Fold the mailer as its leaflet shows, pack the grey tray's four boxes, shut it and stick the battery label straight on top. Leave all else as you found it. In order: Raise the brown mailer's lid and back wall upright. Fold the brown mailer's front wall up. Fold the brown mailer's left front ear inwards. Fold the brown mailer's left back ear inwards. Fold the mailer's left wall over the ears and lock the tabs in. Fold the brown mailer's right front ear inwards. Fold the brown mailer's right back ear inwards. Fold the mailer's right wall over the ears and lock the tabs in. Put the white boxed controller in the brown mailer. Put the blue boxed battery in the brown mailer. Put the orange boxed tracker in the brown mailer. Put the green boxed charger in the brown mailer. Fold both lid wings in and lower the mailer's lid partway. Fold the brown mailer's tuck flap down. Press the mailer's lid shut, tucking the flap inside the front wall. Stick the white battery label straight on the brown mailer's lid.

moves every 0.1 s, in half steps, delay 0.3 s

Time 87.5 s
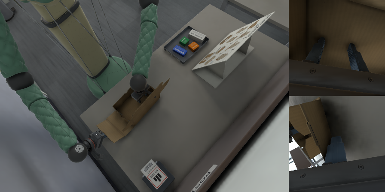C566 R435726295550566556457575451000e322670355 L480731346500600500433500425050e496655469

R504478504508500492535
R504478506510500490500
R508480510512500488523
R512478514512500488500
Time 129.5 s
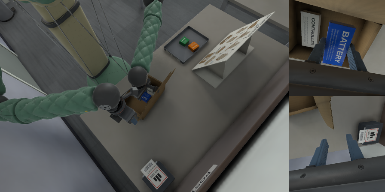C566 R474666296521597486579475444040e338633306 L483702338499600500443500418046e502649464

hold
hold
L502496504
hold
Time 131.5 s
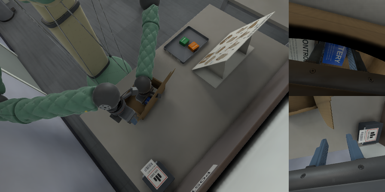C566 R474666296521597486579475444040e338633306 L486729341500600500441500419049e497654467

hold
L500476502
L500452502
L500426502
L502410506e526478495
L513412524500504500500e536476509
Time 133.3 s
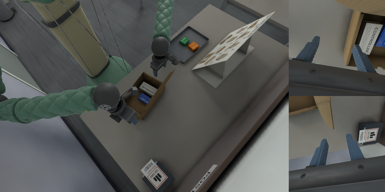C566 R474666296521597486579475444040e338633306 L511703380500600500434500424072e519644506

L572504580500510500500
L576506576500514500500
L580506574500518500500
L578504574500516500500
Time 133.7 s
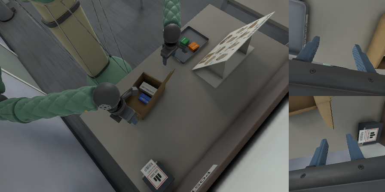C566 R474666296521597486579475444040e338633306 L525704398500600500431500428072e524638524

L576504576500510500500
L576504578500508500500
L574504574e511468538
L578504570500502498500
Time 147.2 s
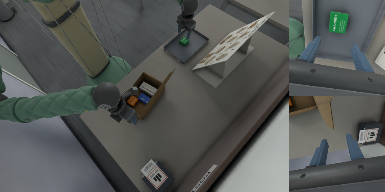C566 R474666296521597486579475444040e338633306 L552707447500600500566500425066e505644563

L498498500500500498500
hold
L498500500
L498516500
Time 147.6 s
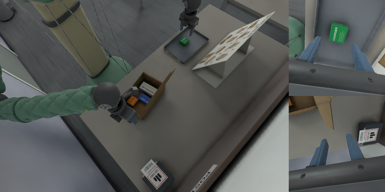C566 R474666296521597486579475444040e338633306 L555707451499600501570501429066e504643566

L498536498
L496554496
L496566494498498500500
L498558496
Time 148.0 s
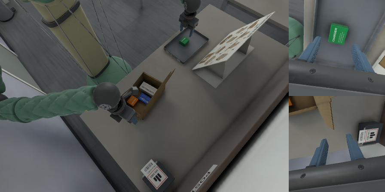C566 R474666296521597486579475444040e338633306 L555710451500600501570500429066e503643566

L500544500e496512480
L498538500
L498532500500500498500
L498518500
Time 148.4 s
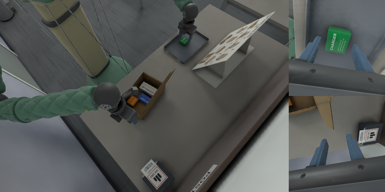C566 R474666296521597486579475444040e338633306 L555723450500600500571500430066e500648563

hold
hold
L498496502500500500496
hold
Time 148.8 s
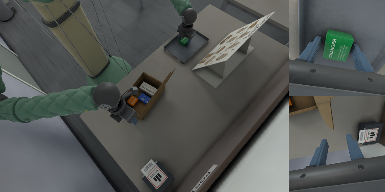C566 R474666296521597486579475444040e338633306 L555729449500600500571500429066e499649561

hold
L500498502
L500498502500500500496
hold
L498496500500500500496
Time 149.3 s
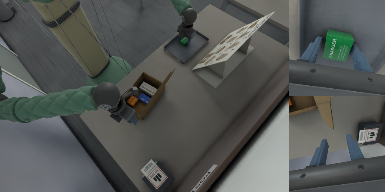C566 R474666296521597486579475444040e338633306 L555729449500600500571500429062e499649561

hold
L498498502500500500496
hold
L500498502500500500496
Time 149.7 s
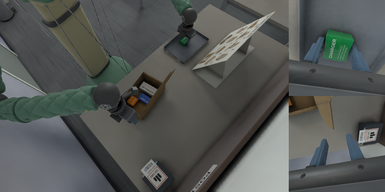C566 R474666296521597486579475444040e338633306 L555729449500600500571500429054e499649561

hold
L498496500500500500496
hold
hold
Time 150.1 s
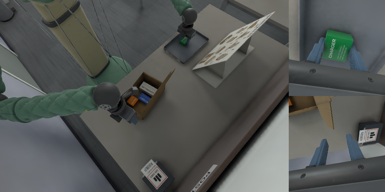C566 R474666296521597486579475444040e338633306 L555729450500600500571500429047e499649561

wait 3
L498498502
hold
hold
L498476500
L496454496500502500500
L483442476498508498500
L465442451500516500500
L452452427500522500500
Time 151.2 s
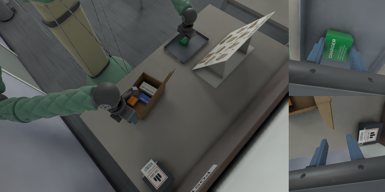C566 R474666296521597486579475444040e338633306 L555728449500600500571500429047e499649561

L446464413500526500500e520514432
L442472411500528500500e520516426
L442472409500530500500e516518422
L442476411500532500500e512518418
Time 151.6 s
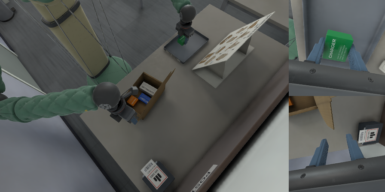C566 R474666296521597486579475444040e338633306 L548716440501600500563499422047e502649557

L442476409500532500500e512514414
L442478411500532500500e512512412
L440478411500532502500e510512410
L442478411500532502500e508510410
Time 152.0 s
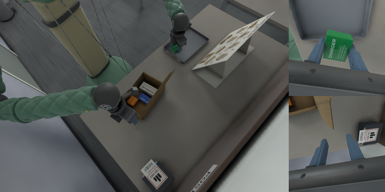C566 R474666296521597486579475444040e338633306 L536711419501600500543500410047e505652542

L440478409498534500500e506506406
L442478413498534500500e506502406
L442480413500536500500e504498404
L440482411500536500500e502496400
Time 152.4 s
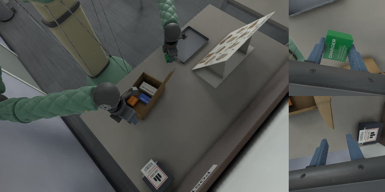C566 R474666296521597486579475444040e338633306 L523707399500600500520500402047e507655524

L440484413500536500500
L438486411498536500500
L438490413498532500500
L438492415500530500500
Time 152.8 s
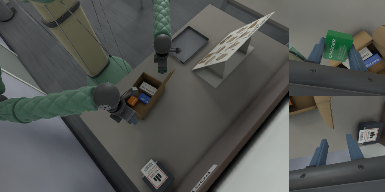C566 R474666295521597486579475444040e338633306 L511703379501600500494500400047e508654506

L438494415500528500500e484486398
L438496413498524500500e480484398
L440496413498524500500e474484399
L438496415500526500500e468482397
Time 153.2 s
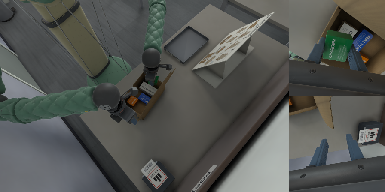C566 R474666296521597486579475444040e338633306 L497702359501600500468501405047e505654485

L444496421500524500500e468480403
L457498439498518500500
L469496455498514500500
L484496480
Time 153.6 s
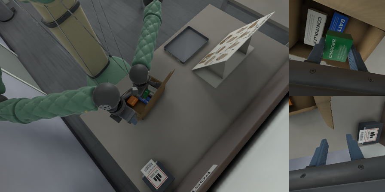C566 R474666296521597486579475444040e338633306 L483702339501600500450501413047e500650464

hold
L500496504
hold
L498500502
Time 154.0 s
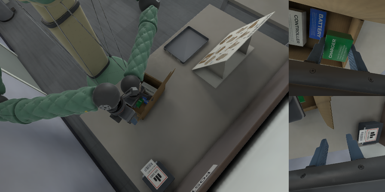C566 R474666295521597486579475444040e338633306 L476702328501600500442501419047e496648454

L500518504500502502500
L500540506
L500566506
L500584506e476512489
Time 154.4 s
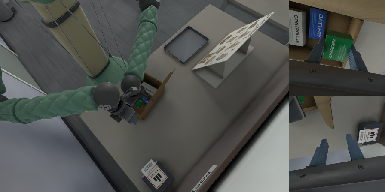C566 R474666296521597486579475444040e338633306 L476702328501600500442500419047e496648454

L500582504
L500566502
L498548504
L500530504498500500510
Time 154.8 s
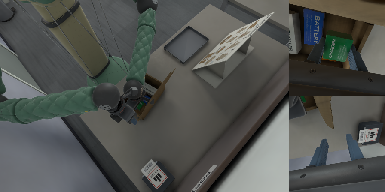C566 R474666296521597486579475444040e338633306 L476717329500600500441500419047e493651455

L500512502500500500507
hold
hold
hold
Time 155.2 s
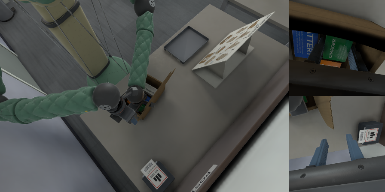C566 R474666296521597486579475444040e338633306 L477729329500600500441500419047e489654454

hold
hold
hold
L502498504
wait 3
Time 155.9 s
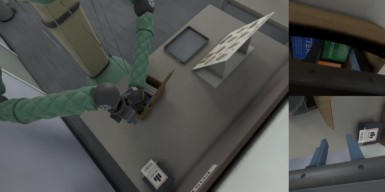C566 R474666296521597486579475444040e338633306 L476729329500600500441500419054e489654454

L500476502
L500454504498502500496
L504430506498504498500e524480495
L508416514500510498500
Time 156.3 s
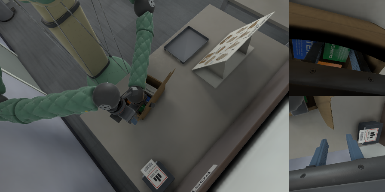C566 R474666296521597486579475444040e338633306 L477729329500600500441500419054e489654454

L515416524502522496496
L523430535502530494500
L527442537502534494496
L527448539502536494500
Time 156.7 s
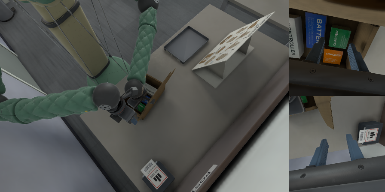C566 R474666296521597486579475444040e338633306 L478714331501600500436500423046e494651456

L525450539500534494500
L527448539500534494500e550464519
L527448537502536494500
L527448539502536494500
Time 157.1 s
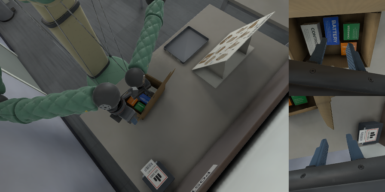C566 R474666296521597486579475444040e338633306 L484702339506600500418505442042e505645462

L525450539502534494497
L525450537502534494500
L527452535502534494500
L531454535500534494500
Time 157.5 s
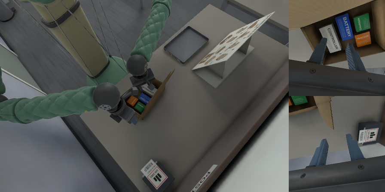C566 R474666296521597486579475444040e338633306 L490691347511599498406509466042e516638469

L533456533500534494500
L535458533502534494500
L539462531502534494500
L543464527500536494500
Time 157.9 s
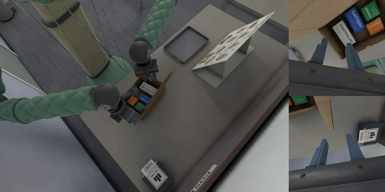C566 R474666296521597486579475444040e338633306 L496681354515599495401514492039e526630476

L545468525500536494500e533456525
L547470523502534494500e531454523
L552476521502534494500
L556478519500536494500
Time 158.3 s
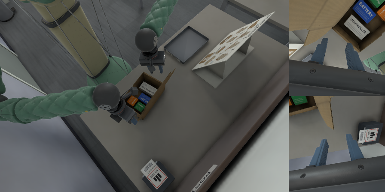C566 R474666296521597486579475444040e338633306 L505673360518598492404519519039e534621484

L556482517500534494500
L552484515500530494500
L542488513500524494500
L530490509500516496500
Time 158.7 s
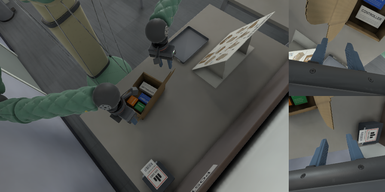C566 R474666296521597486579475444040e338632307 L517668364520597488413523543039e540612491

L514492504500508498500
hold
hold
L500498504
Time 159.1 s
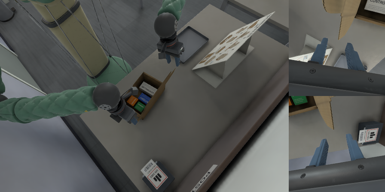C566 R474666296521597486579475444040e337632306 L526666365521597485422526557039e544606496

L500498504
L500498504
L500500504
hold
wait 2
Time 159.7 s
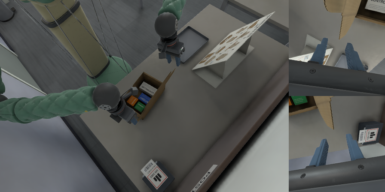C566 R474666296521597486579475444040e337632306 L526667365521597485422526557039e544606497

Re518518510
Re521540528
Re527556543
R500496504e529558549
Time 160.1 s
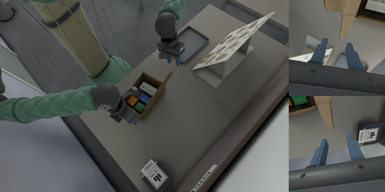C566 R474666295521597486579475444040e337632306 L526667365521597485422526557039e544606497

Re533556551
Re535554553
Re535550551
Re527532533
